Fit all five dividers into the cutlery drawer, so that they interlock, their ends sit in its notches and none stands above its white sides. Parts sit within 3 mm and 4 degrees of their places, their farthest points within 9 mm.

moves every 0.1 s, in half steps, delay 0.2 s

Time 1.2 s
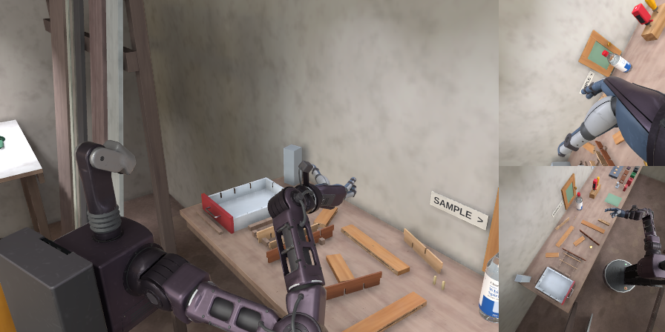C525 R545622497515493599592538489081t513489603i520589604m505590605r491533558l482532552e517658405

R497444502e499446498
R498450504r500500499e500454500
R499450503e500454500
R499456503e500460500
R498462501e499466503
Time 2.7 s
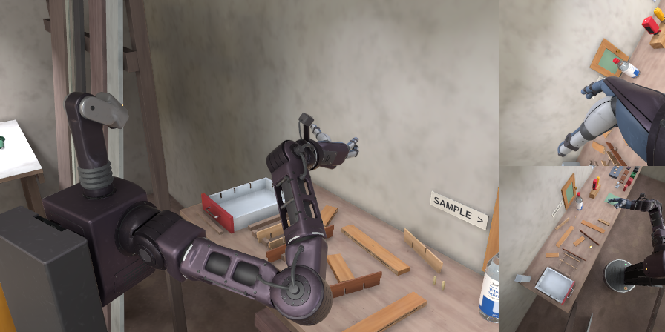C525 R546596497515493599592538489081t513489603i520589604m505590605r491533556l482532550e517632405

B504506502
B509513505
B515521509
B520528512
B526536514
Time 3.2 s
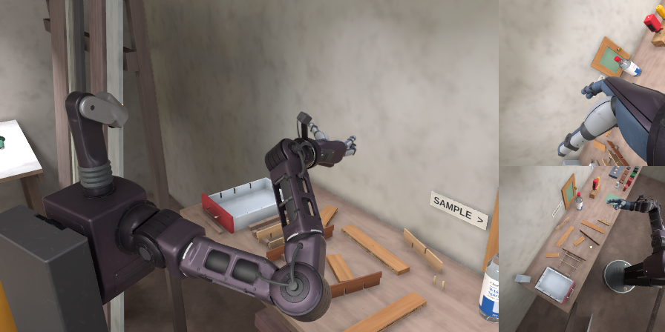C525 R544596501514493599592538490081t513489603i520589604m505590605r491533556l482532550e517632408

B530542516
B533548519
B535552521
B538555522
B540557523
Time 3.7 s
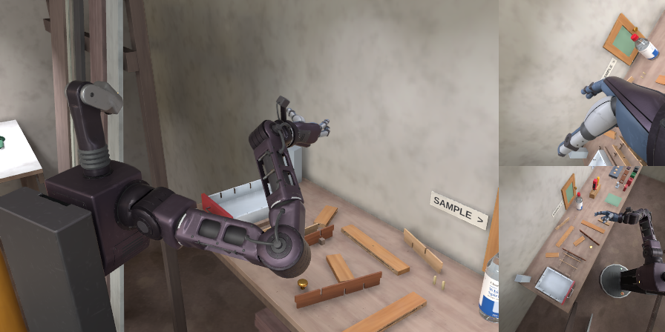C525 R533596534508493599592538495081t513489603i520589604m505590605r491533556l482532550e512632437

B541559523
B541559523
B540558523
B539557523
B537553521
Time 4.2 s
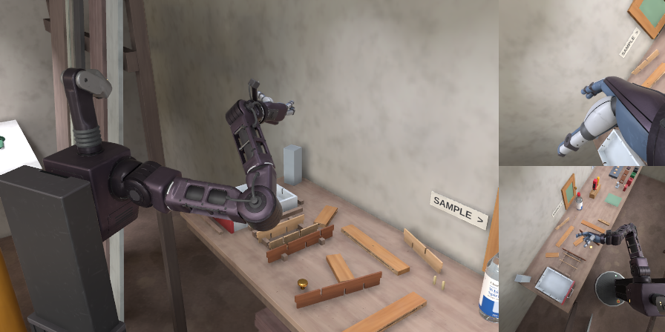C525 R514596579500493600592538502081t513489603i520589604m505590605r491533556l482532550e501632479

B534549519
B530544517
B526538515
B522530513
B517524510
